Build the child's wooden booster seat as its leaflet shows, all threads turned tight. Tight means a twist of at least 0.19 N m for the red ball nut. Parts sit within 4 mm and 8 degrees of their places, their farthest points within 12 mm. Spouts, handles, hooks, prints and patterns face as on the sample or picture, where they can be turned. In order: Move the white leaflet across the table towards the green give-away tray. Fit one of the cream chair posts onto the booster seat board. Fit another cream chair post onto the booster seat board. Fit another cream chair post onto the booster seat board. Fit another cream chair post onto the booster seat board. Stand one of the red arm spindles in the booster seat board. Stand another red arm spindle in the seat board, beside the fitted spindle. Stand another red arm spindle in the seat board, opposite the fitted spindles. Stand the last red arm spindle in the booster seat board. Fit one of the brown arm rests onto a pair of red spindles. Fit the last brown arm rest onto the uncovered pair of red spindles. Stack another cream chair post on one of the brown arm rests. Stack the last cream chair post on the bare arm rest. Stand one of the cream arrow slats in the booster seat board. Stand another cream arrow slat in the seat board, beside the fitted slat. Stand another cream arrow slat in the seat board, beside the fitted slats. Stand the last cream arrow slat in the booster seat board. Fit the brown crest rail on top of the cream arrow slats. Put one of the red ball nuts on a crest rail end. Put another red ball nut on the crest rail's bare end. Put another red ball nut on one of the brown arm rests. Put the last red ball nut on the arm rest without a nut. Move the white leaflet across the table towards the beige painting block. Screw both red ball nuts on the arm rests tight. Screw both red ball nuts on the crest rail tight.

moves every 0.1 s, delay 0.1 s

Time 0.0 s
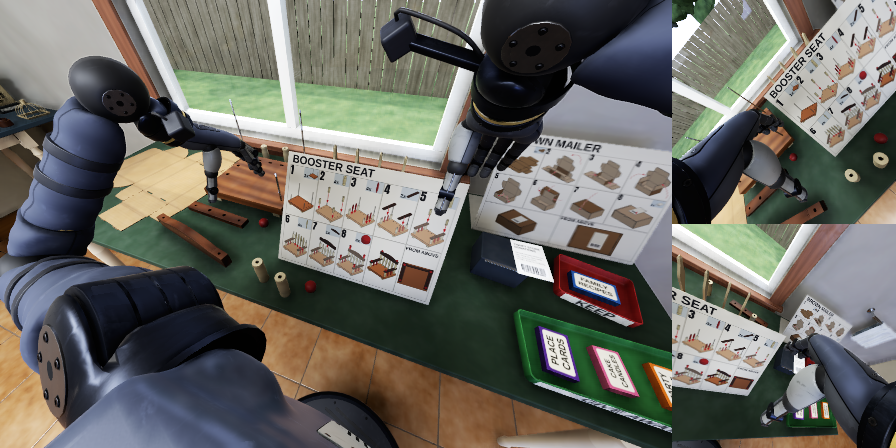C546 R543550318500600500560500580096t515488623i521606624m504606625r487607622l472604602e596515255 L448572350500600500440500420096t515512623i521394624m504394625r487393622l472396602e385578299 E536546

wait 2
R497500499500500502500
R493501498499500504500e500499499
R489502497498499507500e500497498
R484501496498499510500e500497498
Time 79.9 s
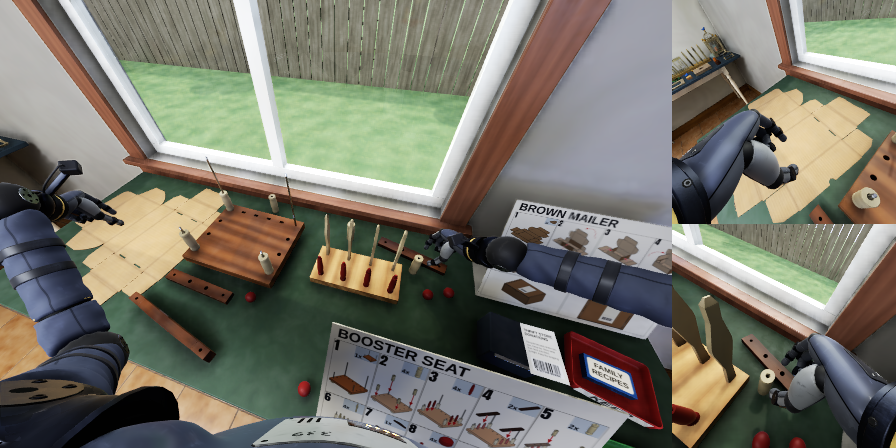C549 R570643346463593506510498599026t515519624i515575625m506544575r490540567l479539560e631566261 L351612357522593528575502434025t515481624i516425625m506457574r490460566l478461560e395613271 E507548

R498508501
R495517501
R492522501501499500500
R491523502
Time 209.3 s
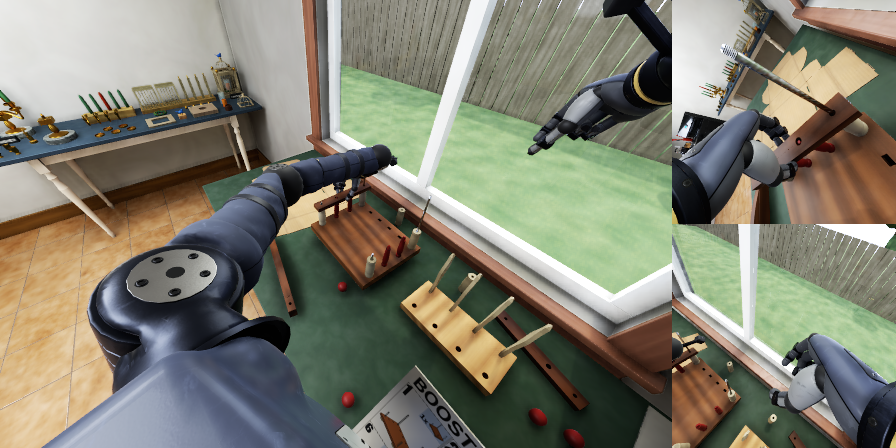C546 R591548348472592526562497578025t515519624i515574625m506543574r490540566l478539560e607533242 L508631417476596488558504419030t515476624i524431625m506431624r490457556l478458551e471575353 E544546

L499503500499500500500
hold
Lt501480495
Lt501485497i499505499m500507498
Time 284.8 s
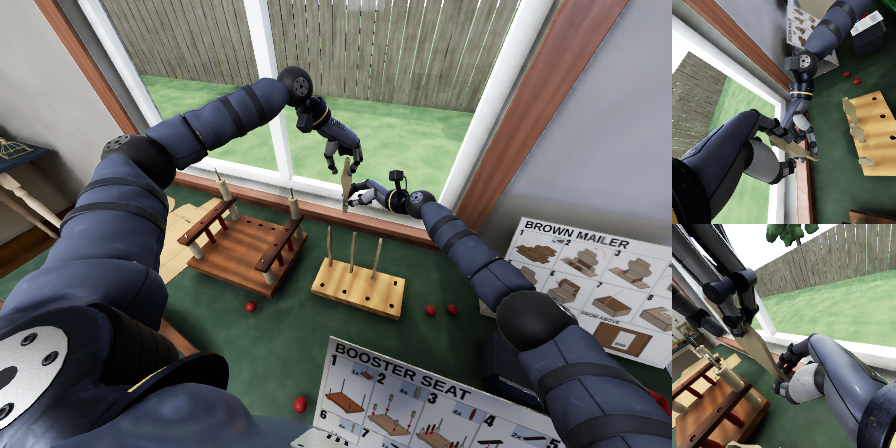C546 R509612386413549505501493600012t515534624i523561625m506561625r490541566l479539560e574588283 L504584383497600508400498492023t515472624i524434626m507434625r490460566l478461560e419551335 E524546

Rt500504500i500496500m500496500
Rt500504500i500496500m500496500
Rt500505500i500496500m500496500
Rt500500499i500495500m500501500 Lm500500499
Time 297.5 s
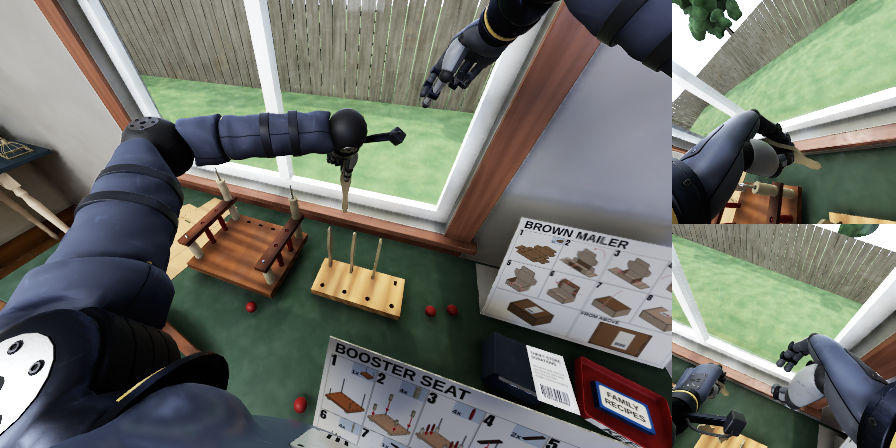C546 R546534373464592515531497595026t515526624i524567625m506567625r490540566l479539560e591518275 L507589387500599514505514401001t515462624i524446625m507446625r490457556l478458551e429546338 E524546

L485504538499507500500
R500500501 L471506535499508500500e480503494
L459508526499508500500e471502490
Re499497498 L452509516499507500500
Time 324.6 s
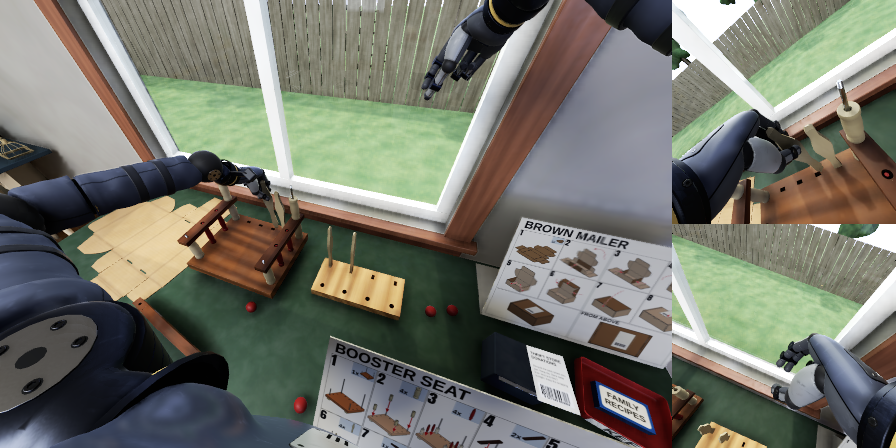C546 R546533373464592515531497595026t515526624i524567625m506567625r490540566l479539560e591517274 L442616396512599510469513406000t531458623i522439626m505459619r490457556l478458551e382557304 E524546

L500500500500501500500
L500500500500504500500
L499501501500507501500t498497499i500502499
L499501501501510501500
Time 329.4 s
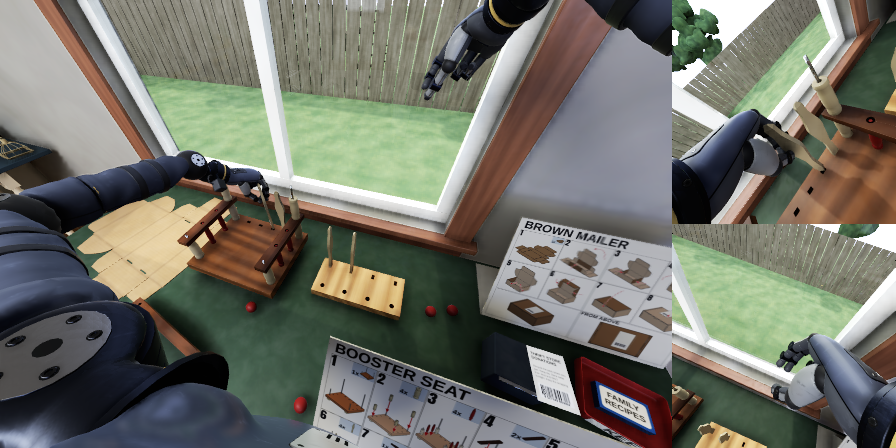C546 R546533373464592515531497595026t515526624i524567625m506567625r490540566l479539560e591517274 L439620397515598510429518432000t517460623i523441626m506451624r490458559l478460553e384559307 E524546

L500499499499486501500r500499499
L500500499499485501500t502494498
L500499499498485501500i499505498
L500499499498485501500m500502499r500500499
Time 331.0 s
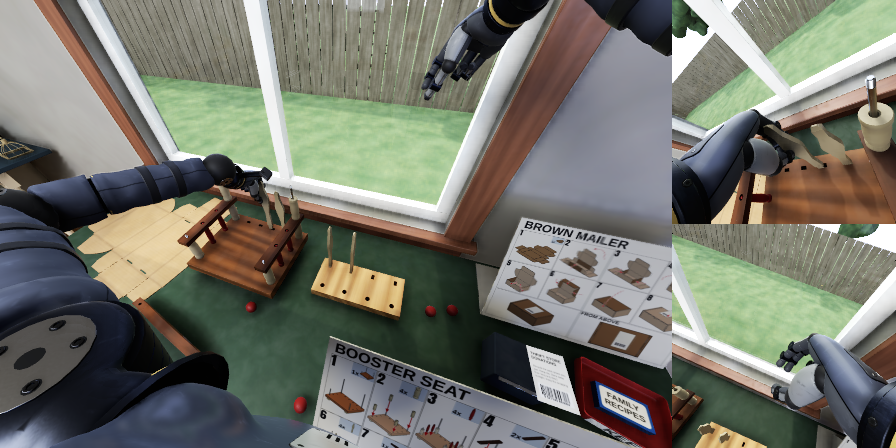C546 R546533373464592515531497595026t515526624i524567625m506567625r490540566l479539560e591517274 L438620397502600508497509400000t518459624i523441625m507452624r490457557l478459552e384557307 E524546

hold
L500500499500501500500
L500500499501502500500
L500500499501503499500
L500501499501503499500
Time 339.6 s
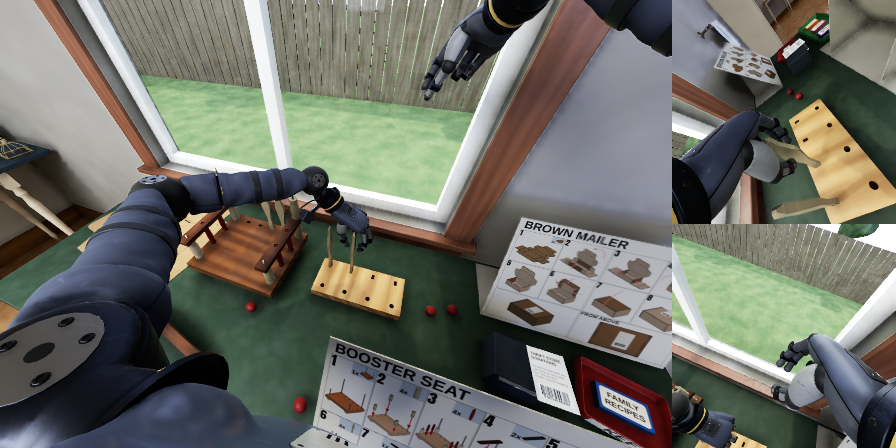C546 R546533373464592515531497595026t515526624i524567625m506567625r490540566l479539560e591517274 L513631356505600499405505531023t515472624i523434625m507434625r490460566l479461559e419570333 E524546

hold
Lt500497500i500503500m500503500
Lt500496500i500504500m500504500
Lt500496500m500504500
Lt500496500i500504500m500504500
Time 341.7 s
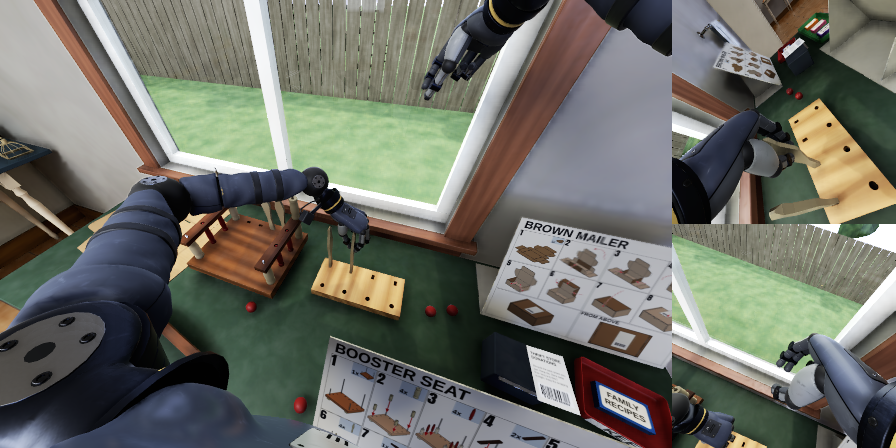C546 R546533373464592515531497595026t515526624i524567625m506567625r490540566l479539560e591517274 L513630355505600499405505531004t515463624i524444625m506444625r491460559l479461554e419570333 E524546

L502469504499498500500
L505462508499495500500
L509457516500490500500r499499499l500499499
L512455522500487500500e508477506
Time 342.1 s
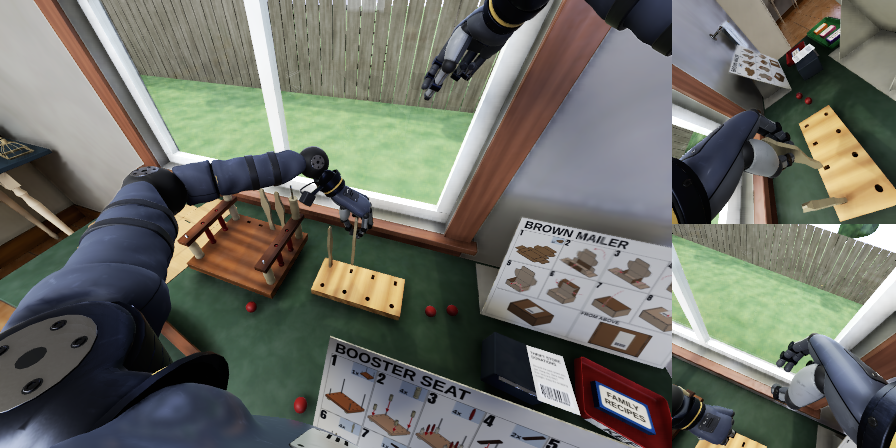C546 R546533373464592515531497595026t515526624i524567625m506567625r490540566l479539560e591517274 L515613360505600499403505523004t515463624i524444625m506444625r490459557l479459552e419563334 E524546

L509455526500485500500
L502458528500483501500m500505497r500499499l500499499
L488466529500482500500
L474475530500482500500
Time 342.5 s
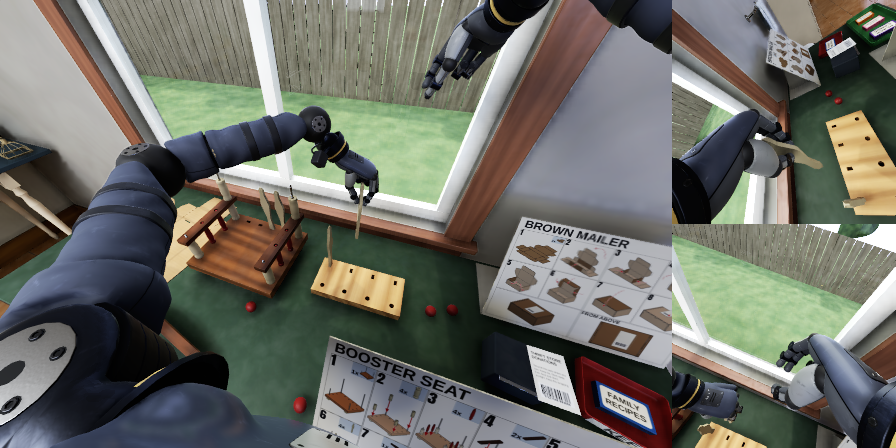C546 R546533373464592515531497595026t515526624i524567625m506567625r490540566l479539560e591517274 L516596370505600499400505502004t515463624i524444625m507444625r490458556l478458551e421555335 E524546

L461486530500483500500
L455494527500484500500e475495488
L453499526500485500500e475496487
L453500525501485500500
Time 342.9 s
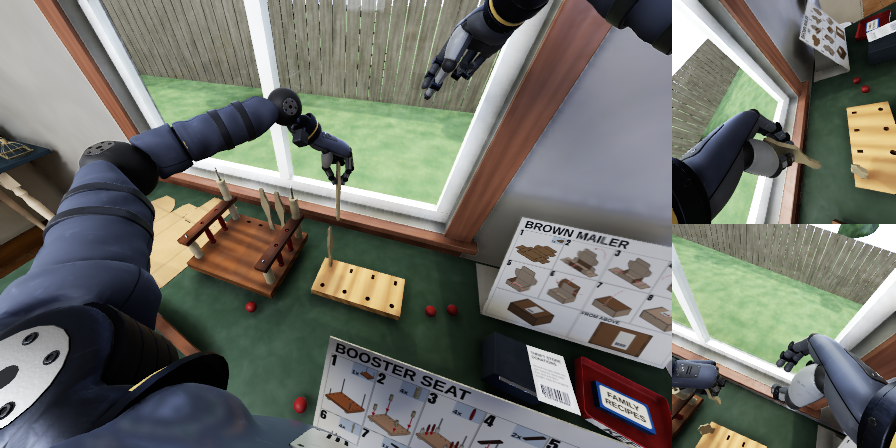C546 R545533372464592515531497595026t515526624i524567625m506567625r490540566l479539560e591517274 L499591383505600500403505476004t515463624i524444625m507444625r490458556l478458551e413553331 E524546

L453501525501485501500
L453500525500485501500
L453500525500485500500
L453500525500486500500
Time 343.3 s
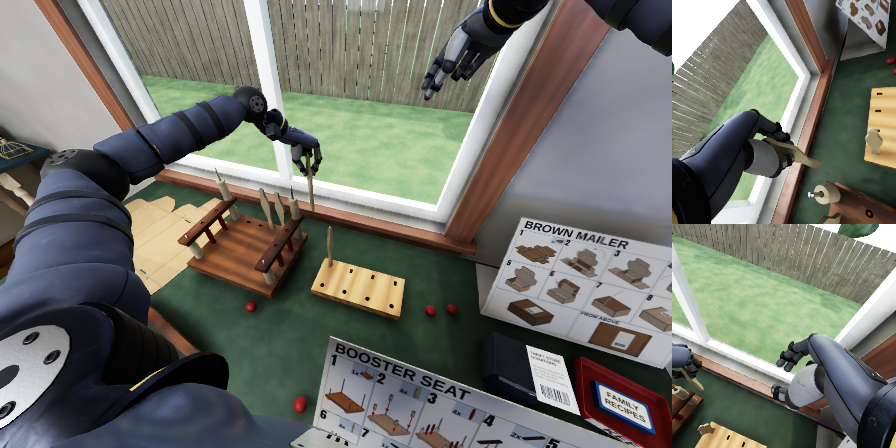C546 R546533373464592515531497595026t515526624i524567625m506567625r490540566l479539560e591517274 L478591395505600502411505454004t515463624i524444625m507444625r490458556l478458551e403553326 E524546

L453500526500486501500e490497491
L453500525500485501500e492496493
L453499525500485500500e494498495
L453501524500485500500e495499495
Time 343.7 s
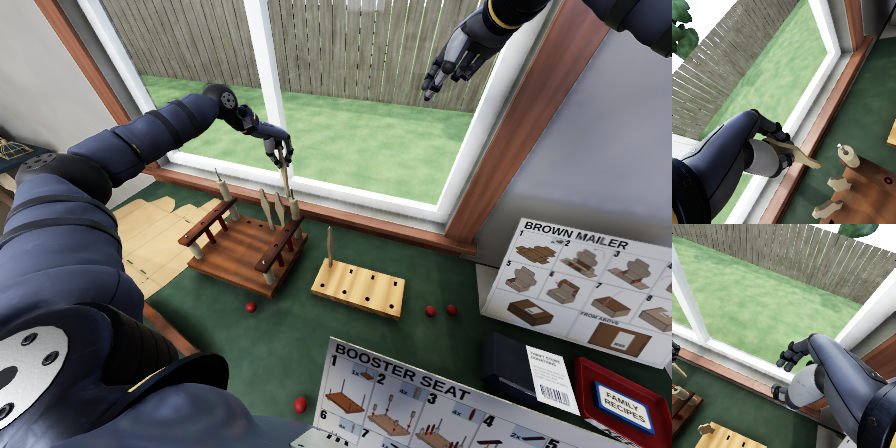C546 R546533373464592515531497595026t515526624i524567625m506567625r490540566l479539560e591517274 L457591406504600502424505436004t515463624i524444625m507444625r490458556l478458551e398552322 E524546

L454507517501484501500
L456516508500483501500
L464526493500483500500
L474534479500483500500
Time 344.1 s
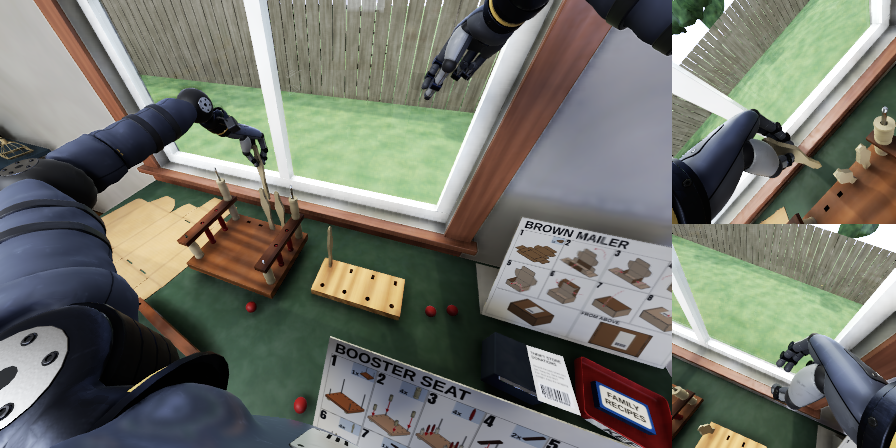C546 R546533373464592515531497595026t515526624i524567625m506567625r490540566l479539560e591517274 L437596412503600503442504419004t515463624i524444625m507444625r490458556l478458551e394553319 E524546

L482537474501485501500
L487537476501489500500
L493530485500494500500
L498521494499497500500
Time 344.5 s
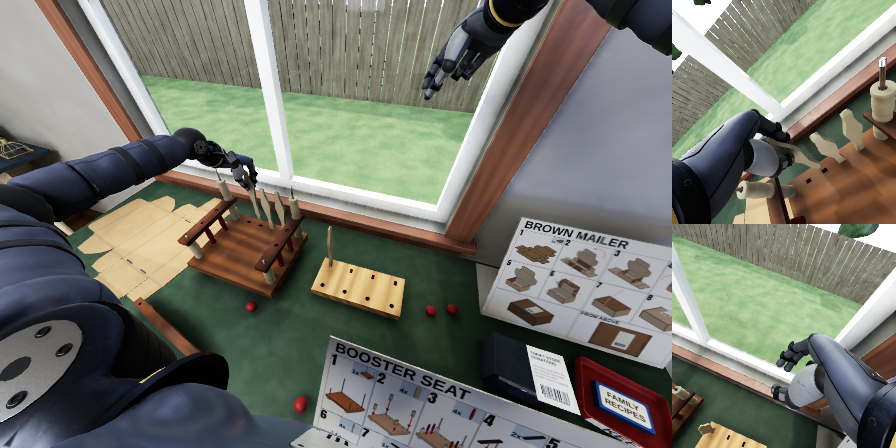C546 R546533373464592515531497595026t515526624i524567625m506567625r490540566l479539560e591517274 L429612402502600504459505409004t515463624i524444625m507444625r490458556l478458551e384555308 E524546

L500512499
hold
hold
hold
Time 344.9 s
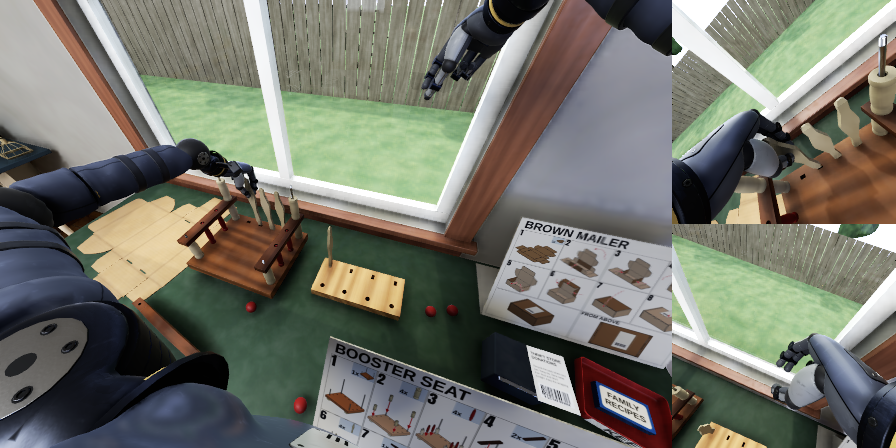C546 R546533373464592515531497595026t515526624i524567625m506567625r490540566l479539560e591517274 L429617401502600504461504408004t515463624i524444625m507444625r490458556l478458551e384556307 E524546

hold
hold
L500499500
L500499500
hold
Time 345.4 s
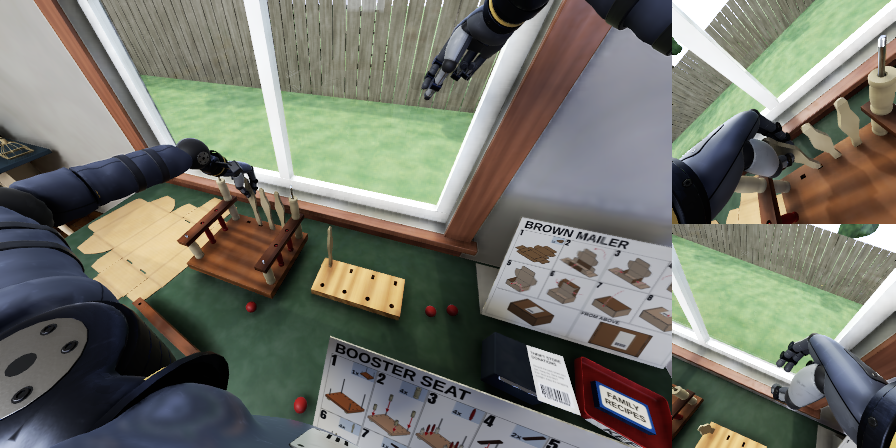C546 R546533373464592515531497595026t515526624i524567625m506567625r490540566l479539560e591517274 L429616401502600504461504408004t515463624i524444625m507444625r490458556l478458551e384556307 E524546

hold
L500502499501499500500
L500504498
L499506498501499500500
L500506500
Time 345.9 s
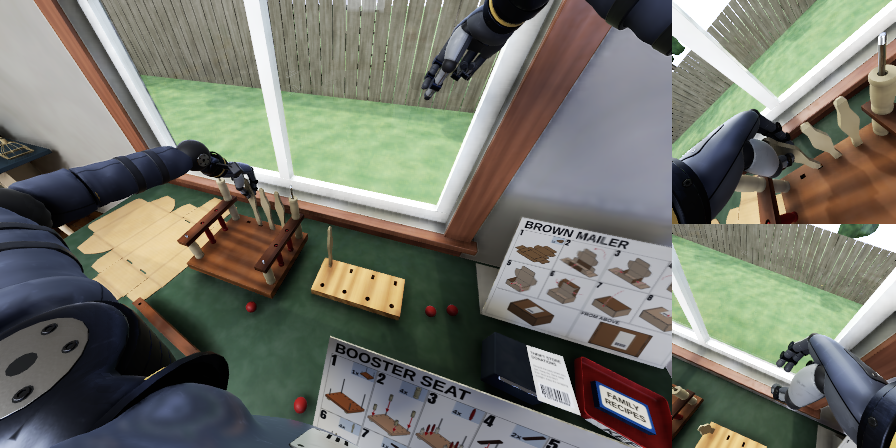C546 R546533373464592515531497595026t515526624i524567625m506567625r490540566l479539560e591517274 L429617401502600505461505408004t515463624i524444625m507444625r490458556l478458551e383556306 E524546

L500504500
hold
hold
hold
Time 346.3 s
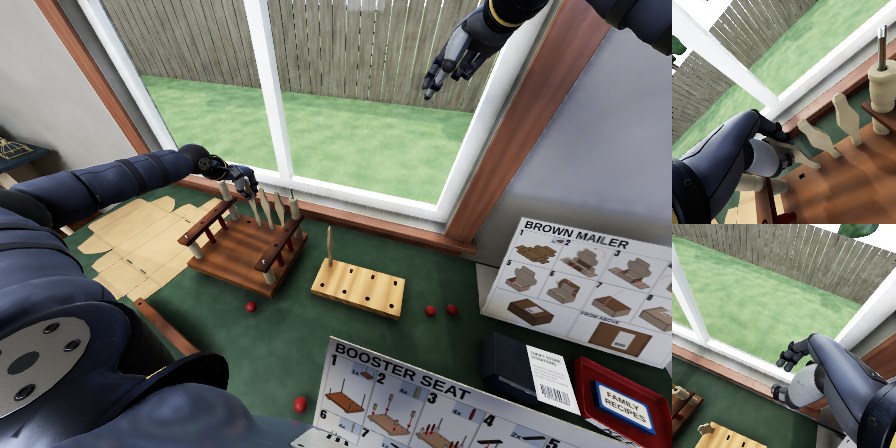C546 R546533373464592515531497595026t515526624i524567625m506567625r490540566l479539560e591517274 L429619401502600505462506408004t515463624i524444625m507444625r490458556l478458551e383556306 E524546

L500505500
L500509500
L500511500
L500510500
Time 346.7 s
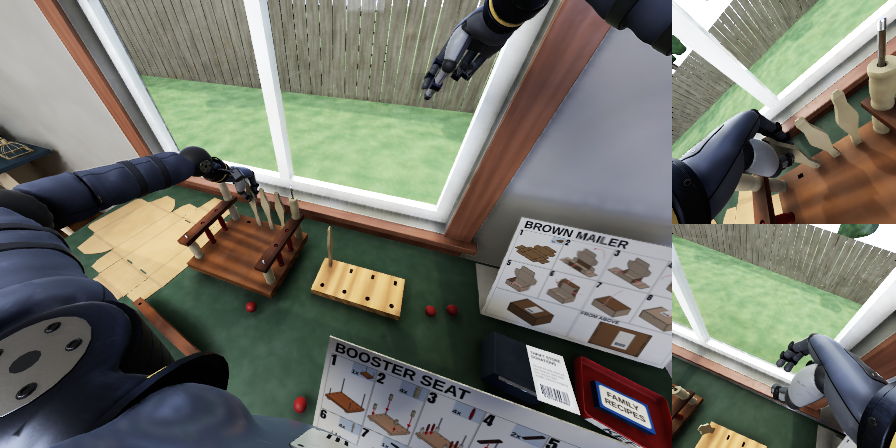C546 R546533373464592515531497595026t515526624i524567625m506567625r490540566l479539560e591517274 L429621401502600505462506408003t515463624i524444625m507444625r490458556l478458551e383557307 E524546

L500507499
hold
hold
hold
L500501500t501495499i499503499m500503499
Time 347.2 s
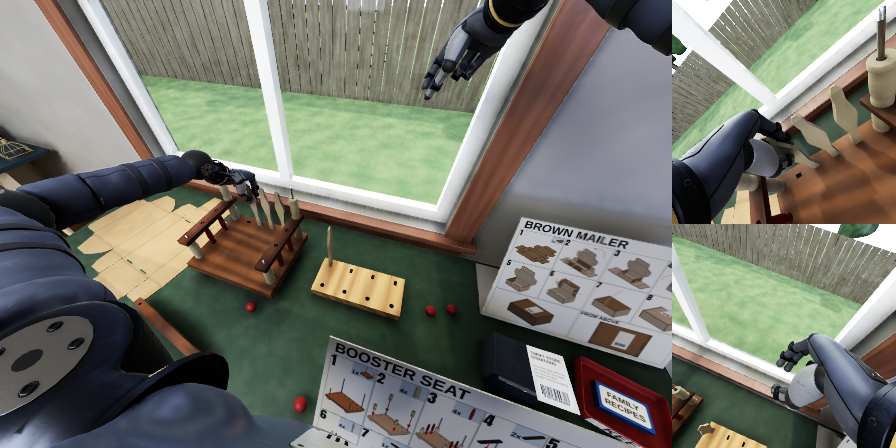C546 R546533373464592515531497595026t515526624i524567625m506567625r490540566l479539560e591517274 L429623401502600505462506408004t515463624i524444625m507444625r490458556l478458551e384557307 E524546

L500500500t500499500i500501500m500501500
Lt500501500i500498500m500498500
L500500500t500502500i500497500m500497500
Lt500504500i500496500m500496500
Lt500506500i500494500m500493500r500501502l500501501
Lr500503503l500500503
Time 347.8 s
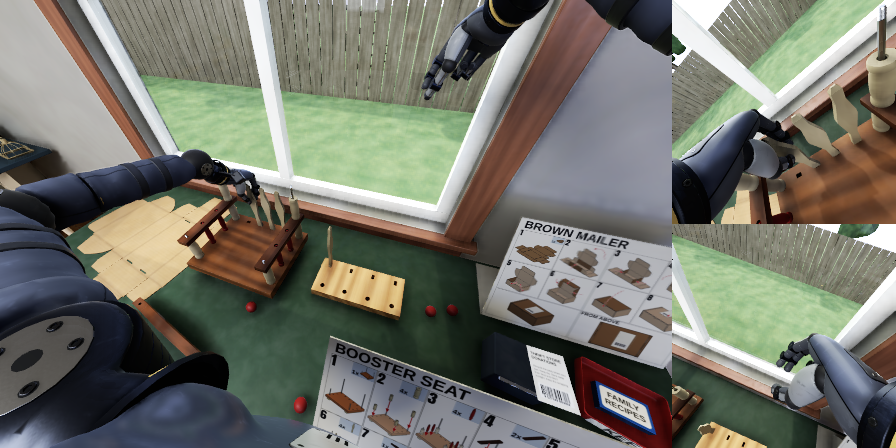C546 R546533373464592515531497595026t515526624i524567625m506567625r490540566l479539560e591517274 L429623401502600505462506408013t515467625i524439625m507440625r490458556l478458551e384557307 E524546

Lr500502506l500501503
L500498500l501502506
L500489499i500499500r500500503
L500477499t500502500i500498500m499498500r500500502l500500503
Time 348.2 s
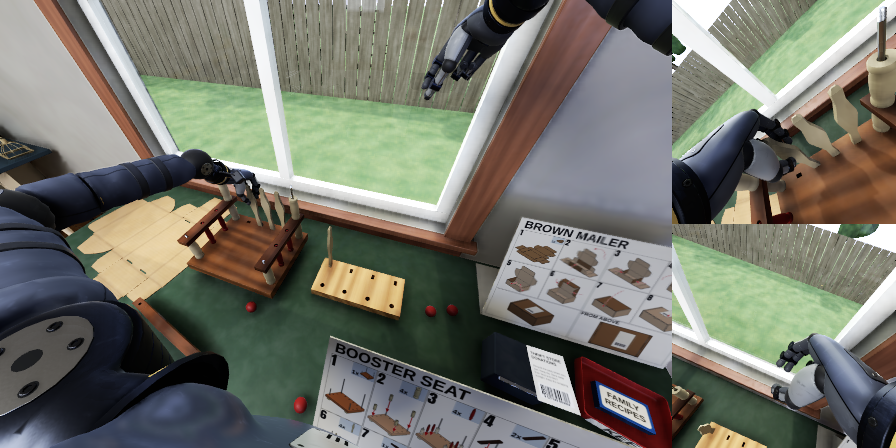C546 R546533373464592515531497595026t515526624i524567625m506567625r490540566l479539560e591517274 L429621401502600505462506408019t515470624i524436625m507436625r490460562l479460557e383557306 E524546

L500464498500503500500r500500502l500500502
L500455498501508500500r500500502
L501452498502513501500r500500502
L504454496502517501500r500500502
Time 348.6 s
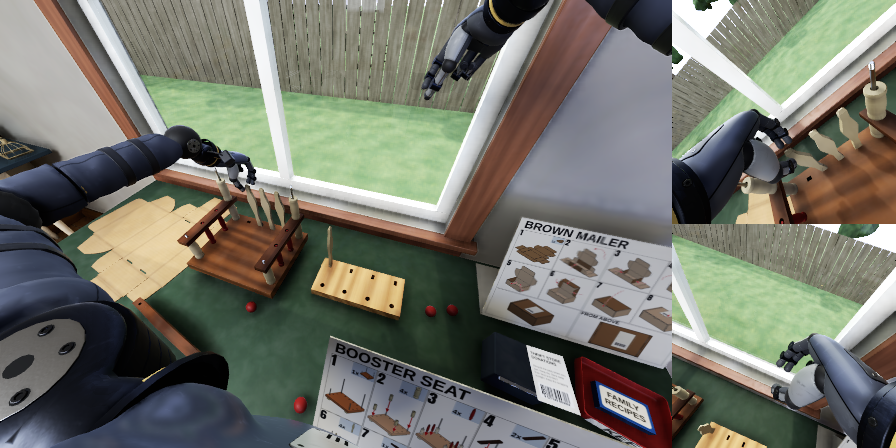C546 R546533373464592515531497595026t515526624i524567625m506567625r490540566l479539560e591517274 L429605400502600506454507411023t515472624i524434625m506434625r490460564l478460559e382555305 E524546

L512463492502519501500l501501501
L521474486502519501500
L532486479502519501500
L539494474502519501500
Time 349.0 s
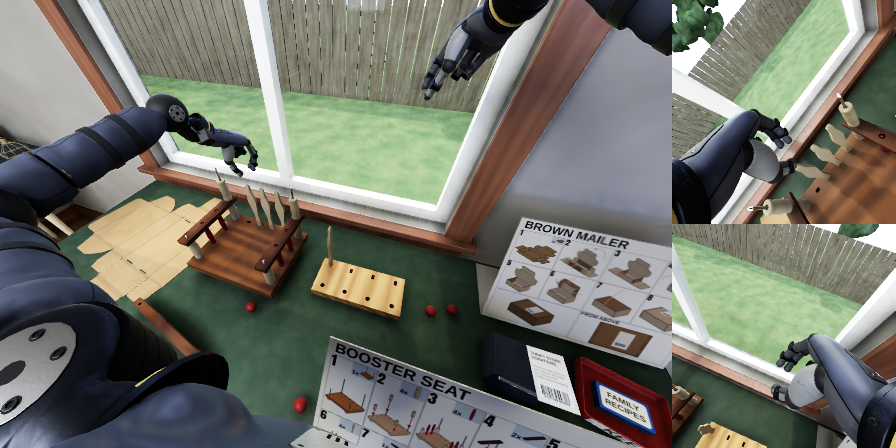C546 R546533373464592515531497595026t515526624i524567625m506567625r490540566l479539560e591517274 L436591396503600509431509428023t515472624i524434625m506434625r490460566l479461560e382554304 E524546

L542498472502519501500
L543499472502519501500e502498503
Re500498500 L543500472502519501500e504496505
L543500471502518501500
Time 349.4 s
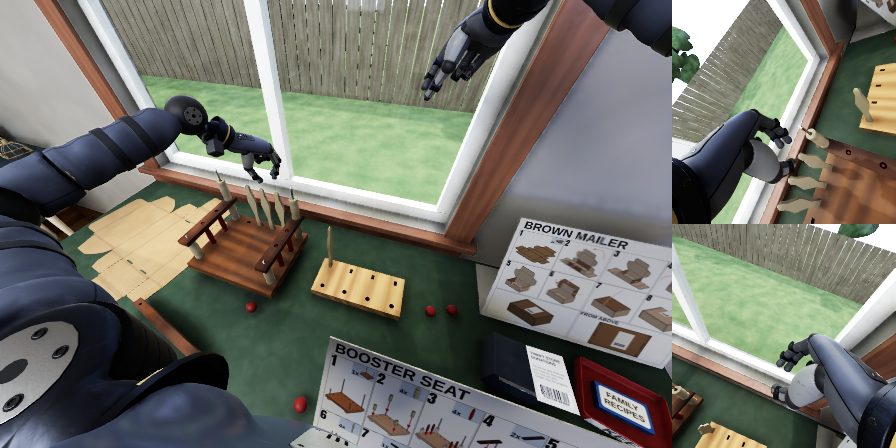C546 R545533373464592515531497595026t515526624i524567625m506567625r490540566l479539560e591517274 L454591383504599512413509451023t515472624i524434625m506434625r490460566l479461560e383554305 E524546

L543499472503518501500
L543500472502519501500
L543500472502519501500
L542500472502519500500
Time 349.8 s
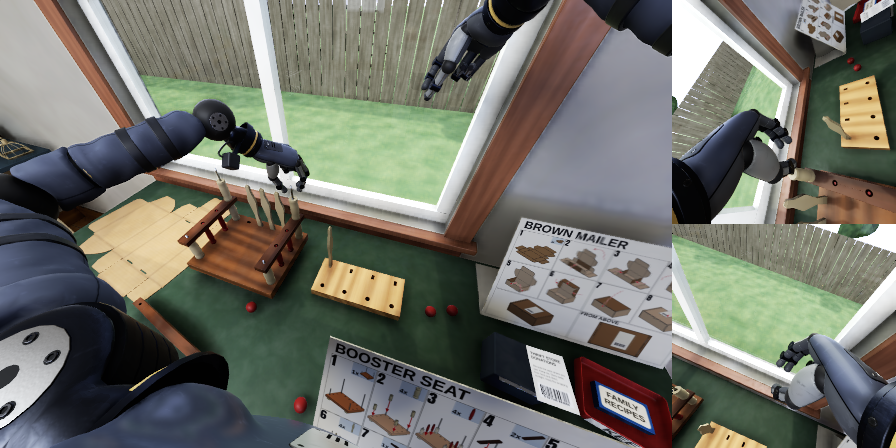C546 R546533373464592515531497595026t515526624i524567625m506567625r490540566l479539560e591517274 L476590369506599515402508482023t515472624i524434625m506434625r490460566l479461560e387553312 E524546

L540503473502519500500
Re500500499 L535508476502519501500e516499517
L525519483502518501500
L515531490502518501500
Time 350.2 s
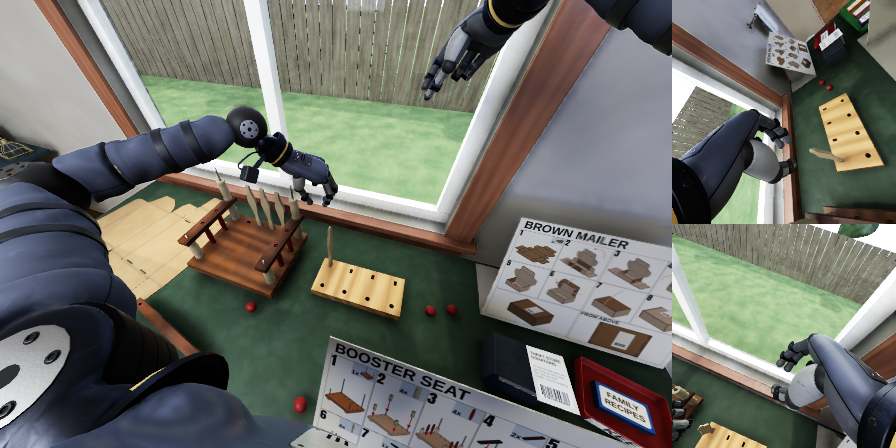C546 R546533373464592515531497595026t515526624i524567625m506567625r490540566l479539560e591517274 L490592360508598516401507508023t515472624i524434625m506434625r490460566l479461560e393553317 E524546

L507541496502517501500
L502544501502515500500
L501536502501509500500
L501523502501504500500
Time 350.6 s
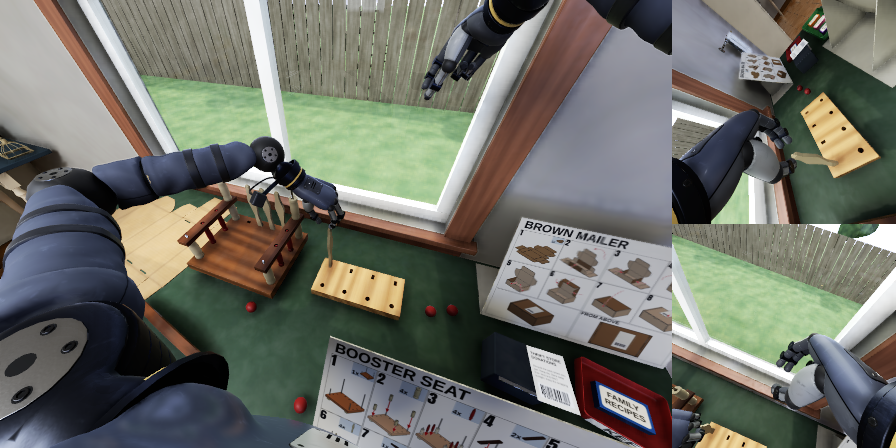C546 R546533373464592515531497595026t515526624i524567625m506567625r490540566l479539560e591516274 L493612358511598516405506532023t515472624i524434625m506434625r490460566l479461560e398559322 E524546

L501511501
hold
hold
hold
L501509501
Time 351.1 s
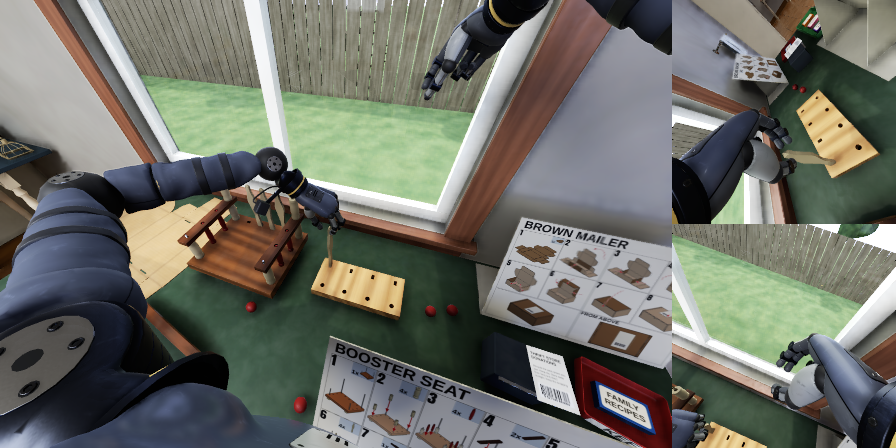C546 R546533373464592515531497595026t515526624i524567625m506567625r490540566l479539560e591517274 L493614359512598517406505533023t515472624i524434625m506434625r490460566l479461560e398560322 E524546

L502518502e504502503
L503524503499500501500
L504525504
L503523504
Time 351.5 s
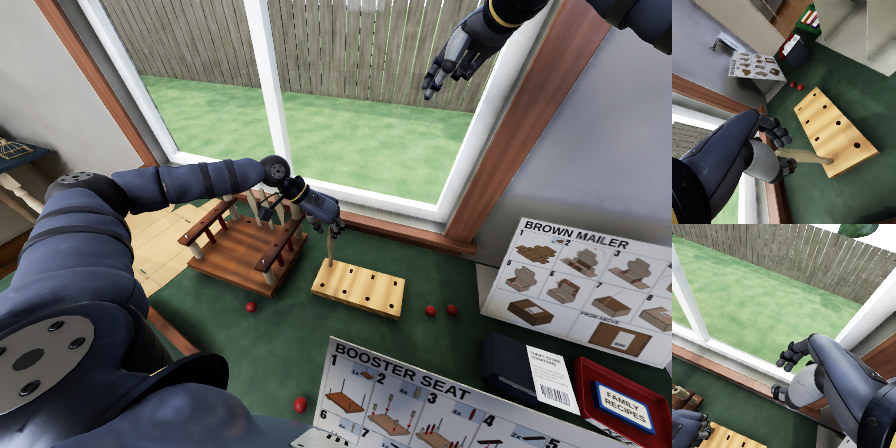C546 R546533373464592515531497595026t515526624i524567625m506567625r490540566l479539560e591517274 L494621360511598516406505533023t515472624i524434625m506434625r490460566l479461560e400562323 E524546

L502518503
L501510501
hold
hold
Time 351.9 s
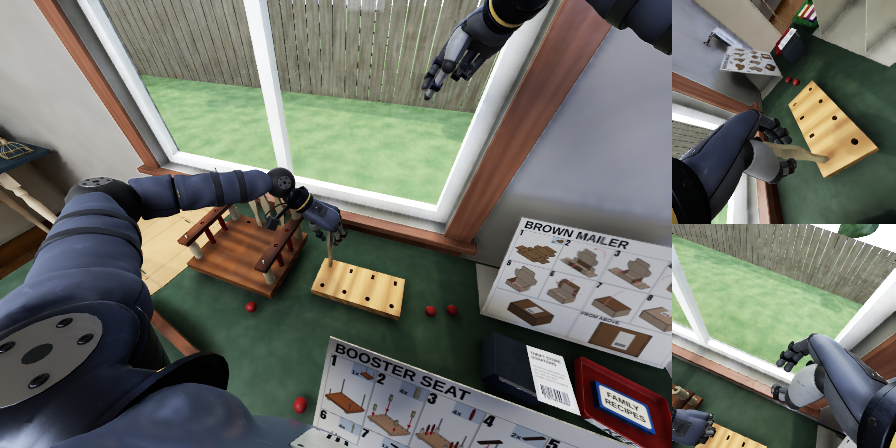C546 R546533373464592515531497595026t515526624i524567625m506567625r490540566l479539560e591517274 L495629361511598516406505533023t515472624i524434625m506434625r490460566l479461560e403565325 E524546

Lt500496500i500504500m500504500
Lt500495500i500505500m500505500
Lt500495500i500505500
Lt500495500i500505500m500505500
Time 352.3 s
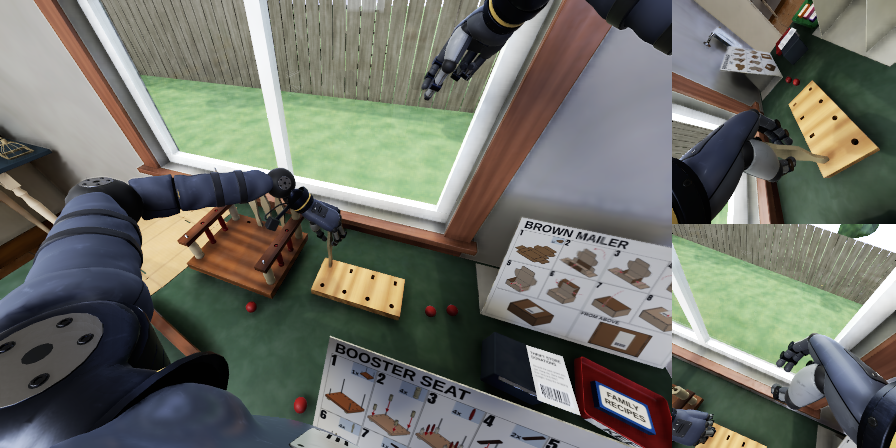C546 R546533373464592515531497595026t515526624i524567625m506567625r490540566l479539560e591517274 L495629361511598516406505533016t515468624i524438625m506438625r490460566l479461560e402565325 E524546

Lt500496500i500505500m500505500
Lt500496500i500505500m500505500
Lt500495500i500506500m500505500
Lt499500500i500506500m500505500
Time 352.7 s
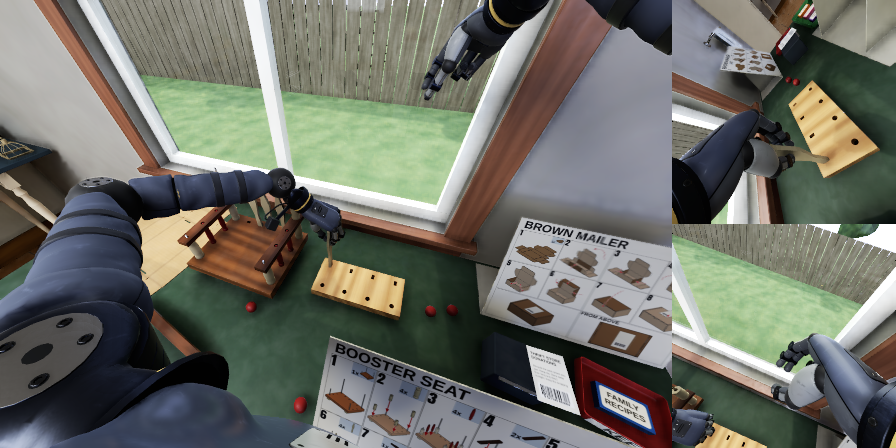C546 R546533373464592515531497595026t515526624i524567625m506567625r490540566l479539560e591517274 L495629361511598516406505533006t515464625i524444626m506443626r490460566l479461560e403565325 E524546

Lt500497499i500502499m500501499
Lt501492497i499503498m500502498r500499499l500499499
Lt501486496i499503498m500502498r500500497l500500497
Lt501487496i498505498m500504498l501500497
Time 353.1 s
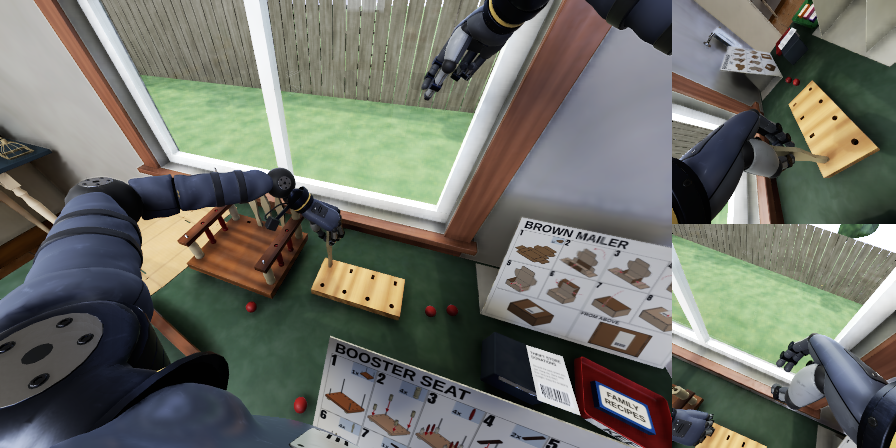C546 R546533373464592515531497595026t515526624i524567625m506567625r490540566l479539560e591517274 L495629361511598516406505533004t515463624i524445626m506444625r490460565l479461559e402565325 E524546

Lm500505498r500500497l501500497
Li498507497r500500497l501500497
Lr500500497
Li499506498r500500497l500500498
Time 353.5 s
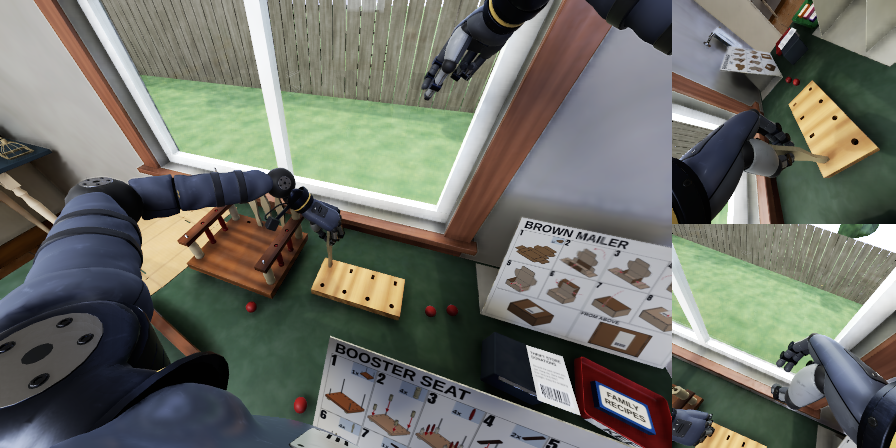C546 R546533373464592515531497595026t515526624i524567625m506567625r490540566l479539560e591517274 L495629361511598516406505533004t515463624i523445625m506444625r490460561l480461555e403565325 E524546

hold
L500498500r500499497l500500498
L500490500
L500480499
L498471497500498500500t502489496r499499499l500499499
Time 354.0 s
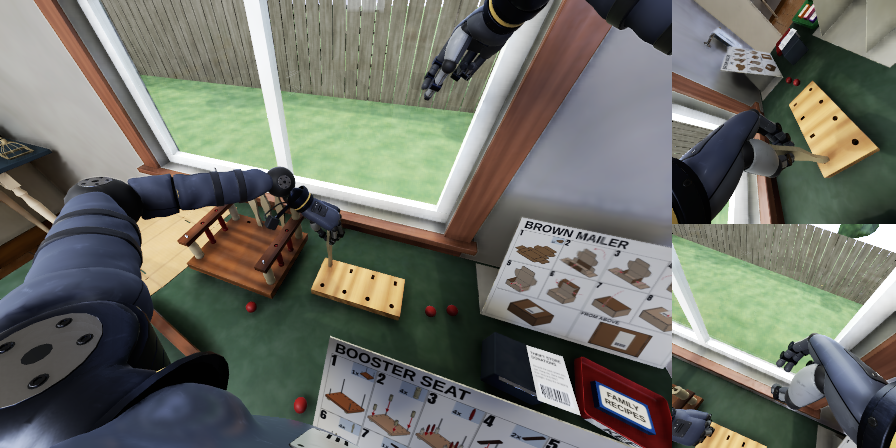C546 R546533373464592515531497595026t515526624i524567625m506567625r490540566l479539560e591517274 L495627361511598516406505533004t515463624i524445626m507444625r491460558l479461553e402564324 E524546

L496464493500495500500
L493458486500491500500
L489454480500487500500m499506497r500499499l500499499e477480482
L486453479500485500500
